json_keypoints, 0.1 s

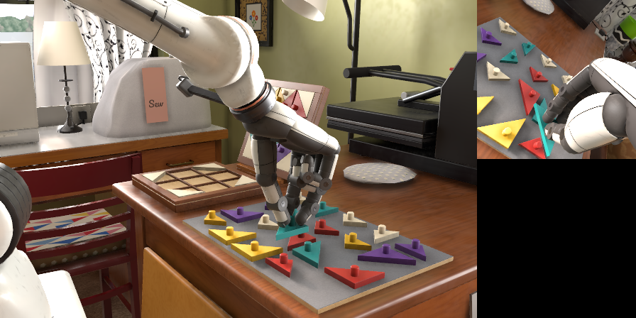R 495 -29 93, 2 -1 -100, 98 18 2, 0, tips 21 58 176, 34 76 177, 8 83 178, -14 60 80, -31 59 72. Camera 89 -664 371, 44 87 -24, 89 -45 0
{"arm": {"points": [491.8, -27.4, 213.2, 484.8, -30.6, 93.0, 504.5, -27.1, 93.4], "thumb": [21.1, 58.2, 175.8], "index": [33.6, 75.5, 177.2], "middle": [8.2, 83.2, 177.5], "ring": [-14.0, 59.8, 80.2], "little": [-31.1, 59.2, 72.3]}}

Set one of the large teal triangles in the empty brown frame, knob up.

{"arm": {"points": [487.0, 30.6, 213.6, 480.0, 28.6, 93.4, 499.7, 32.2, 93.9], "thumb": [22.1, 64.8, 173.3], "index": [33.0, 74.2, 176.9], "middle": [8.1, 78.6, 175.6], "ring": [-14.6, 60.8, 79.7], "little": [-30.4, 58.7, 72.6]}}
